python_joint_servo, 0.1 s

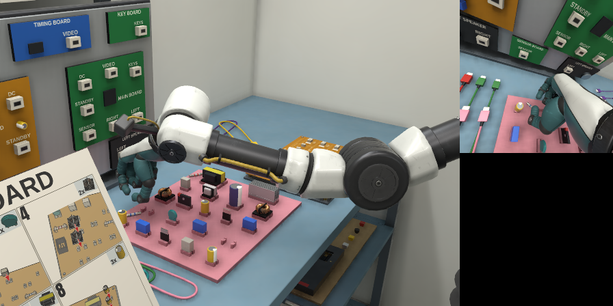R joints 63 -11 48 -27 -71 52, 746 -153 46, 12 16 -98, 78 -63 -1, 7, tips 17 31 106, 18 63 107, 6 43 74, -10 40 66, -21 39 60. Torso joints 245. Base. Camera 420 589 489, 17 -90 -40, -98 -20 3
arm.servo_j([1.098, -0.200, 0.832, -0.463, -1.243, 0.901])
arm.gripper.move(0.007)
arm.move_thumb(0.017, 0.031, 0.106)
arm.move_index(0.018, 0.063, 0.107)
arm.move_middle(0.006, 0.043, 0.074)
arm.move_ring(-0.010, 0.040, 0.066)
arm.move_little(-0.021, 0.039, 0.060)
torso.move(0.245)
base.move(0.000, 0.000, 0.000)

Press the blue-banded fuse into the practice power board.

arm.servo_j([1.077, -0.197, 0.793, -0.476, -1.183, 0.930])
arm.move_ring(-0.010, 0.040, 0.065)
